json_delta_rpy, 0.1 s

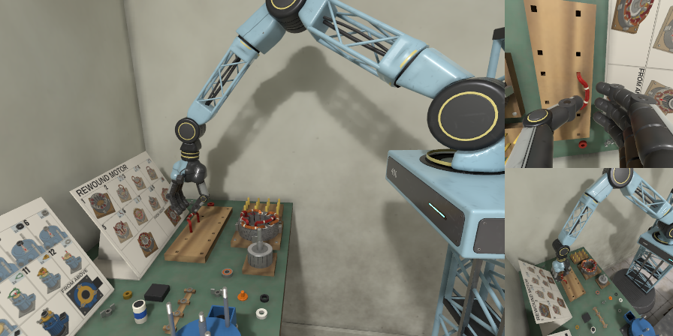R 769 -285 862, 14 -2 -99, 99 -9 14, 19, tips 0 -22 176, 30 20 178, 0 20 178, -30 20 178. Base. Camera 438 639 1292, 10 -95 -30, -99 -10 -4

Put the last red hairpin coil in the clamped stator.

{"arm": {"position": {"x": 0.1, "y": 0.2, "z": -0.8}, "rotation": {"roll": 0.1, "pitch": -0.1, "yaw": 0.3}}}
